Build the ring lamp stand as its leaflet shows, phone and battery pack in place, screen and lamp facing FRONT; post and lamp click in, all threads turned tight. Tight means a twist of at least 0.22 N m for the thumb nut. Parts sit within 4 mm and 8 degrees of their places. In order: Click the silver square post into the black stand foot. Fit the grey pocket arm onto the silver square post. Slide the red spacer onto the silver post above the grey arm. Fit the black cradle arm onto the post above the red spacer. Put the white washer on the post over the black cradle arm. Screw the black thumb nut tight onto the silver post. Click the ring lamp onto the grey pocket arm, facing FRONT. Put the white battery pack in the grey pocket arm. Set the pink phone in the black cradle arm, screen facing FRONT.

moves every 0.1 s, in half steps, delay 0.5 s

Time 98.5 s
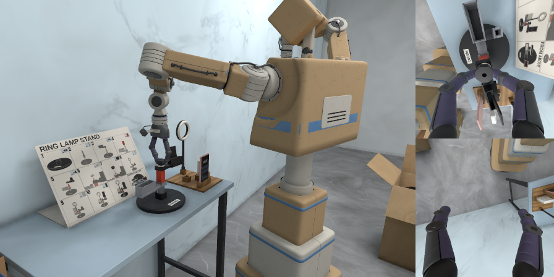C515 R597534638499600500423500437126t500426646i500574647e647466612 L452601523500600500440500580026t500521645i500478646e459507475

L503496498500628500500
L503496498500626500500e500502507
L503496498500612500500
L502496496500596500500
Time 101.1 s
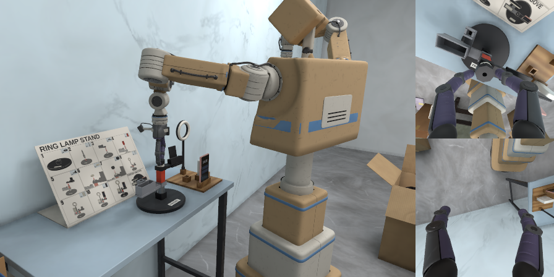C515 R597534638499600500423499437126t500426646i500574647e647466612 L452601523500600500482500598040t500528645i500472646e458512474

L502498499499374498500e500502507
L502498499499374498500e501492509
L502496499500374500500
L504496499500376500500
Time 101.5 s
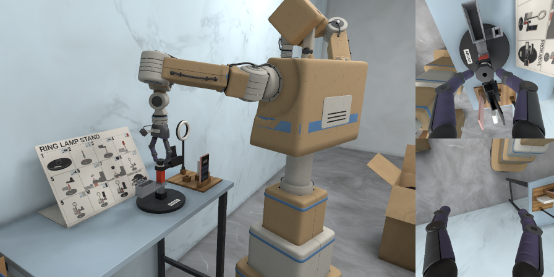C515 R597534638499600500423500437126t500426646i500574647e647466612 L452601523500600501413500549042t500529646i500471646e458511473

L503498498500376500500e499500503
L502498499500376500500e501492509
L502496499500376500500
L502496499500374500500
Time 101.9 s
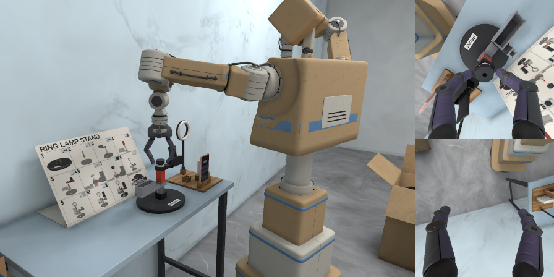C515 R597534638499600500423499437126t500426646i500574647e647466612 L452601523500600500407500463042t500529646i500471646e458511474

L502498499500376500500e499498503
L502498499500376500500t500499500
L503496498500388500500t500491498i500512498e501496504
L503496498500404500500t500495500i500504500
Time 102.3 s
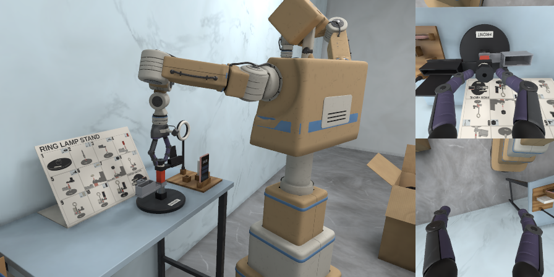C515 R597534638499600500423500437126t500426646i500574647e647466612 L452601523500600500470500405042t500529646i500471646e458511474

L502496499500442500500t500495500i500504500
L502498499t500499500i500502500
Lt500485495i500523492
Lt500472487i500540479
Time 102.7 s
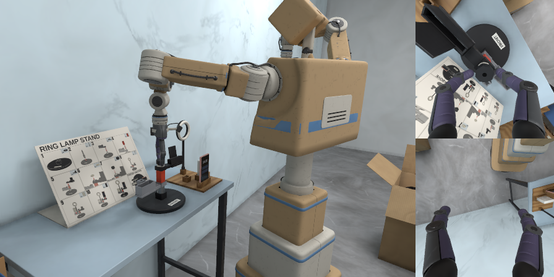C515 R597534638499600500423500437126t500426646i500574647e647466612 L452601523500600500552500415041t500529646i500471646e458511474

Lt500465481i500548469
L503496498500506500500
L503496498500534500500t500465481i500548469
L502496499500570500500
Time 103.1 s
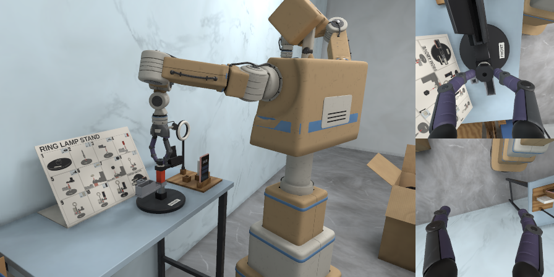C515 R597534638499600500423499437126t500426646i500574647e647466612 L452601523500600500578500438029t500523646i500477646e458512474

L502496499500600500500e501490504
L503496501500618500500
L503496501500622500500
L503496501500626500500e502486511
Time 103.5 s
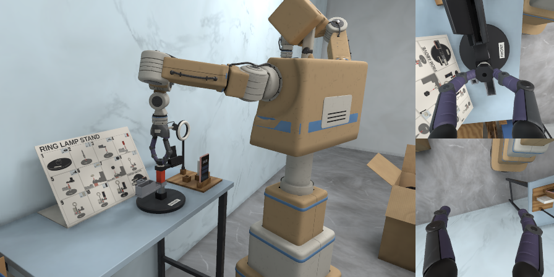C515 R597534638499600500423500437126t500426646i500574647e647466612 L452601523500600500572500431026t500521645i500478645e458512474

L504496499500626500500
L504496499500624500500
L504496499500626500500
L504496499500624500500e502488506
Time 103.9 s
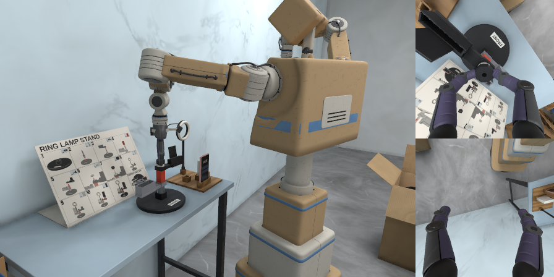C515 R597534638499600500423500437126t500426646i500574647e647466612 L452601523500600500504500400026t500521645i500478645e458510474

L504496499500626500500
L504496499500624500500
L503496498500628500500
L503496498501626502500e499506503
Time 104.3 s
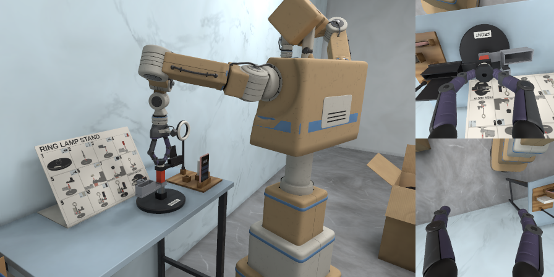C515 R597534638499600500423500437126t500426646i500574647e647466612 L452601523500600500426500433026t500521645i500478645e458508475

L503496498501624502500
L503496498500626500500
L503496498500624500500
L503496498500626500500e498506501
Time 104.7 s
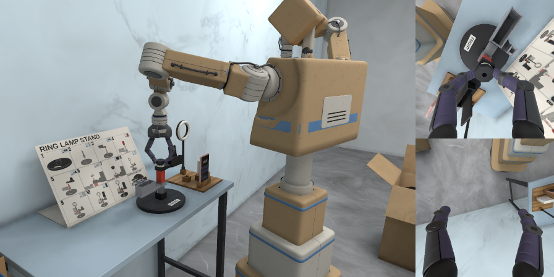C515 R597534638499600500423500437126t500426646i500574647e647466612 L452601523500600500401500516026t500521645i500478645e459506475

L503496498501626502500
L503496498501626502500
L503496498501624502500
L503496498500628500500e500502507
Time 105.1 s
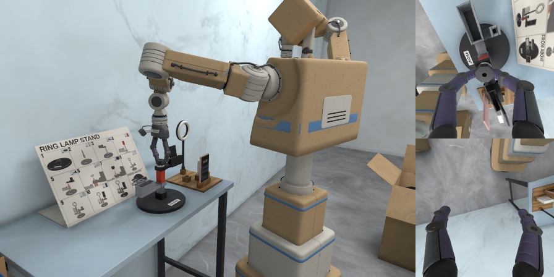C515 R597534638499600500423499437126t500426646i500574647e647466612 L452601523500600500449500586026t500521645i500478645e459506475

L503496498500626500500
L503496498500624500500
L502496499500610500500
L502496499500596500500
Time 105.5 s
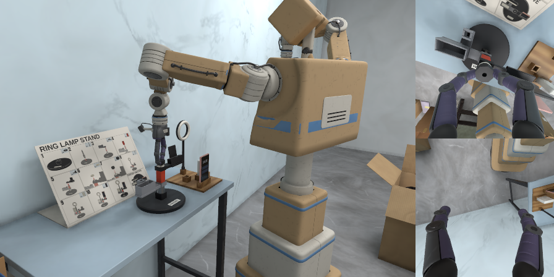C515 R597534638499600500423500437126t500426646i500574647e647466612 L452601523500600500534500594026t500521645i500478645e459507475

L502496499500558500500
hold
L502496499500504500500
hold
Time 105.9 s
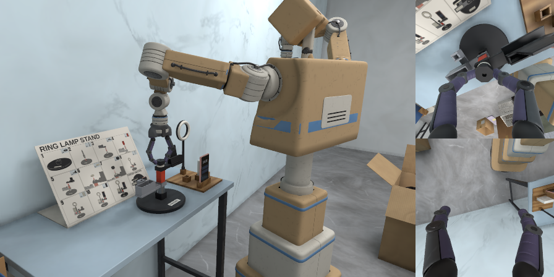C515 R597534638499600500423500437126t500426646i500574647e647466612 L452601523500600500593500537026t500521645i500478645e459506476

hold
Lt500473488i500539479
L502494499t500490497i500515495
L502494499502498499500t500501500i500499500
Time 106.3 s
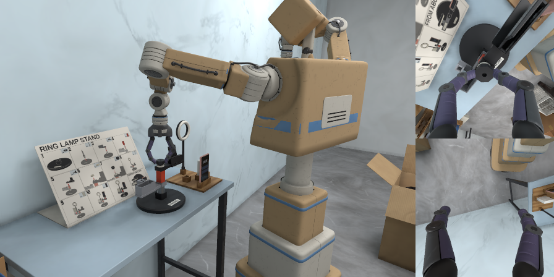C515 R597534638499600500423499437126t500426646i500574647e647466612 L452601523500600500599500512026t500521645i500478645e459506476

L503496498502492499500t500503500i500497500
L503496498501464502500t500504500i500496500
L502498499500430500500
L502498499500400500500i500498500e499506506
L502498499500384500500t500501500
L503498498500378500500t500501500i500499500
L503498498500376500500t500502500i500498500
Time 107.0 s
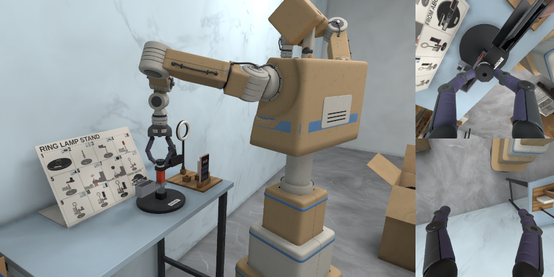C515 R597534638499600500423499437126t500426646i500574647e647466612 L452601523500600500599500516032t500524645i500476646e459506475

L502496499500376500500
L502496499500376500500t500502501i500498501e500504507
L502498499499374498500
L503498501500374500500
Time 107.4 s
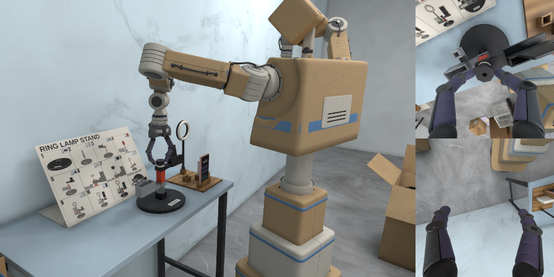C515 R597534638499600500423500437126t500426646i500574647e647466612 L452601523500600501563500577037t500526645i500473646e458508474

L503498498500372500500
L503496498500374500500
L502496499500376500500e500502507
L502496499500376500500e501492509
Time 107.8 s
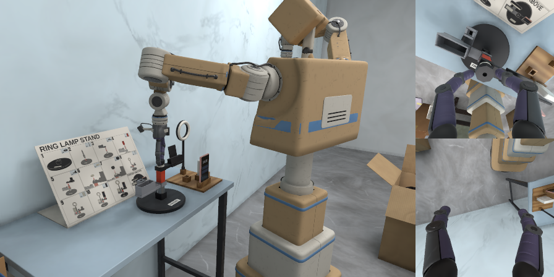C515 R597534638499600500423499437126t500426646i500574647e647466612 L452601523500600501482499598041t500529646i500471646e458510474

L502496499500374500500
L503496501500372500500
L502498499499376498500e499504506
L503498498499374498500e501492509
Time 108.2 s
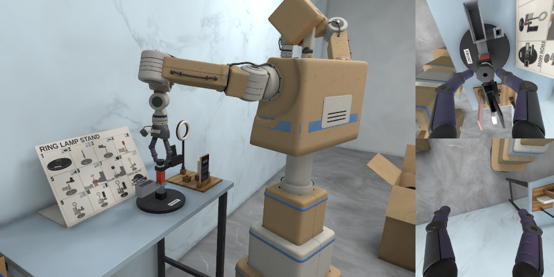C515 R597534638499600500423499437126t500426646i500574647e647466612 L452601523500600501412500547042t500529646i500471647e458512473

L502498499500374500500
L502496499500374500500
L502498499500374500500e498506501
L503498498500376500500e501492504
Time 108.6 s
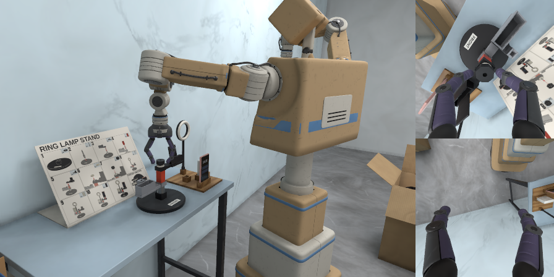C515 R597534638499600500423500437126t500426646i500574647e647466612 L452601523500600500407500463042t500529646i500471647e458512474

L504496499500374500500
L503496498500376500500t500499500i500501500
L502498499500388500500t500492498i500511497e499504503
L502498499500406500500t500495500i500505500
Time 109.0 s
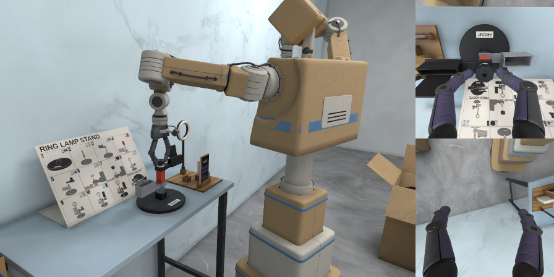C515 R597534638499600500423499437126t500426646i500574647e647466612 L452601523500600500470500405042t500529646i500471647e458512474

L502496499500442500500t500495500i500505500
L503496498500478500500t500499500i500502500
Lt500485494i500523491
L502498499t500472487i500541478
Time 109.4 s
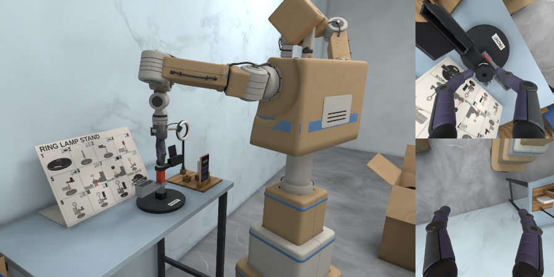C515 R597534638499600500423499437126t500426646i500574647e647466612 L452601523500600500554500416041t500529646i500471647e458512474

Lt500466481i500549468
Lt500467482i500547469
Lt500466481i500548468
Lt500466482
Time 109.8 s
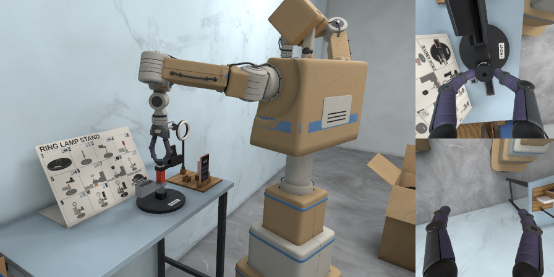C515 R597534638499600500423499437126t500426646i500574647e647466612 L452601523500600500579500439031t500523646i500476646e458512474

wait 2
L502496499500526500500
L502496499500558500500
L502496499501590502500
L502496499501610502500
L502496499500624500500e502484511
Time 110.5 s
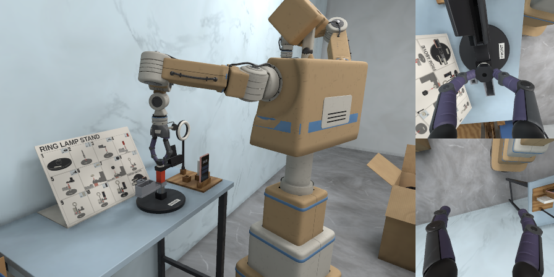C515 R597534638499600500423499437126t500426646i500574647e647466612 L452601523500600500579500439026t500521644i500478645e458512474

L503496501500628500500
L503496501500626500500
L503496501500626500500
L504496499500626500500
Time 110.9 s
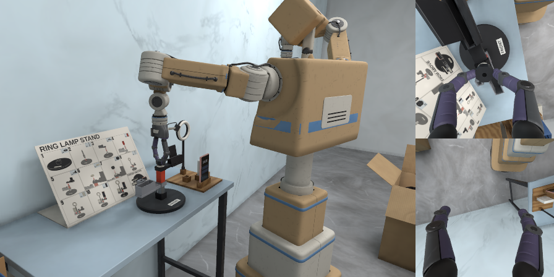C515 R597534638499600500423499437126t500426646i500574647e647466612 L452601523500600501544501410026t500521644i500478645e458512473

L504496499501626502500e502488506
L504496499501626502500
L504496499500624500500
L504496499500626500500
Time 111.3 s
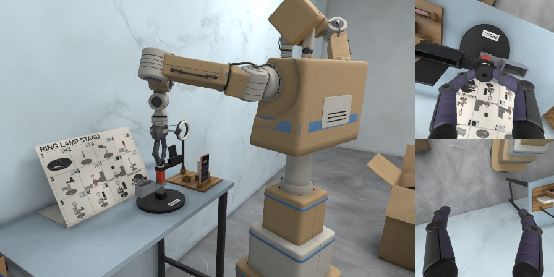C515 R597534638499600500423500437126t500426646i500574647e647466612 L452601523500600500459500409026t500521644i500478645e458510474

L504496499500626500500
L503496498501626502500
L503496498501624502500
L503496498500626500500e498508501
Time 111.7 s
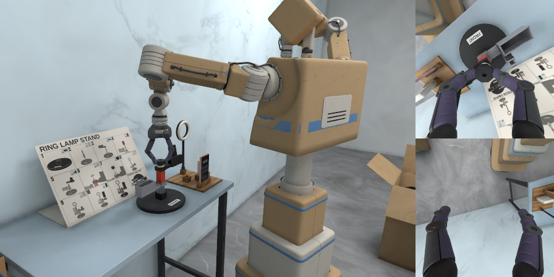C515 R597534638499600500423500437126t500426646i500574647e647466612 L452601523500600501404500473026t500521645i500479645e458508475

L503496498498624501500
L503496498500610500500
L503496498501598502500
L503496498501580502500e499504503
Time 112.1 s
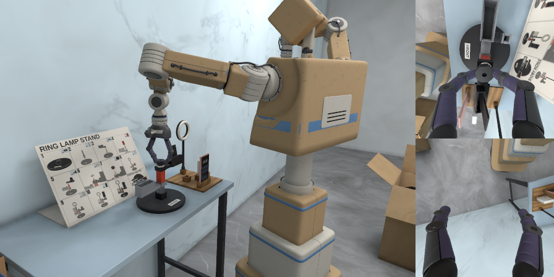C515 R597534638499600500423500437126t500426646i500574647e647466612 L452601523500600501419500558026t500521645i500479645e459507475

L503496498500566500500
L503496498500552500500
L503496498500540500500
L503496498500528500500
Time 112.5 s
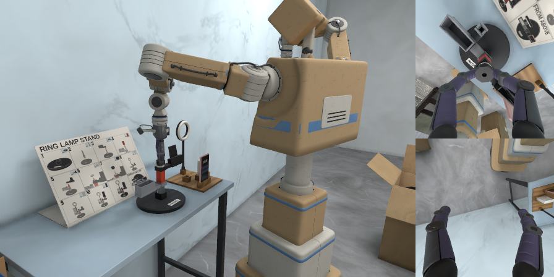C515 R597534638499600500423499437126t500426646i500574647e647466612 L452602523500600500485500599026t500521645i500479645e458507475

L503496498500520500500
L503496498500516500500
L503496498500512500500
L503496498500512500500
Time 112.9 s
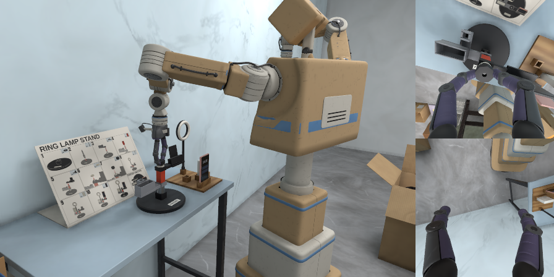C515 R597534638499600500423500437126t500426646i500574647e647466612 L452602523500600500528500596026t500521645i500479645e458508475

L503496498500514500500
L503496498500514500500
L503496498500514500500
L503496498500514500500
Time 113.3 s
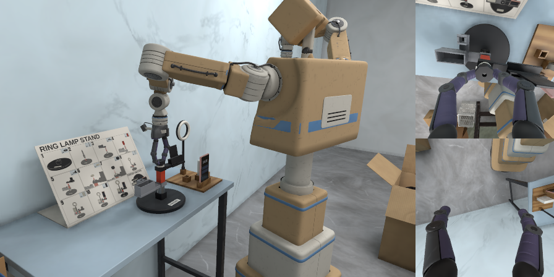C515 R597534638499600500423500437126t500426646i500574647e647466612 L452602523500600500540500592026t500521645i500478645e458508475

L502496499500498500500
hold
hold
hold
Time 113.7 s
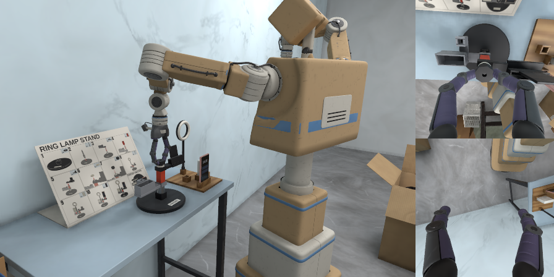C515 R597534638499600500423500437126t500426646i500574647e647466612 L452602523500600500547500588026t500521645i500478645e458507475

hold
L503496498500498500500t500477490i500535482
L503494498t500494498i500509497
Lt500502500i500499500
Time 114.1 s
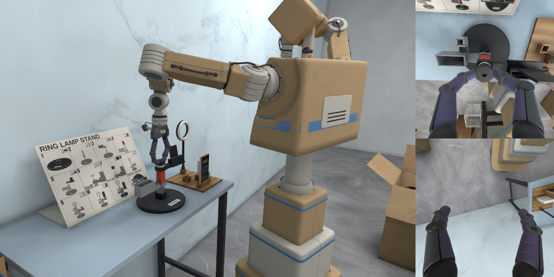C515 R597534638499600500423499437126t500426646i500574647e647466612 L452602523500600500547500589026t500521645i500478645e458508475

Lt500503500i500497500
Lt500506500i500494500
Lt500508500i500492500
Lt500507501i500493501
Lt500504501i500496501
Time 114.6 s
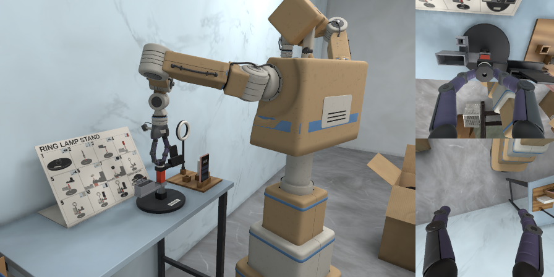C515 R597534638499600500423500437126t500426646i500574647e647466612 L452601523501600500545500589029t500523645i500477646e458508475

L502494499t500501501
L502482499
L504462502501496502500t500495500i500504500
L506430513500486500500t500491498i500514497
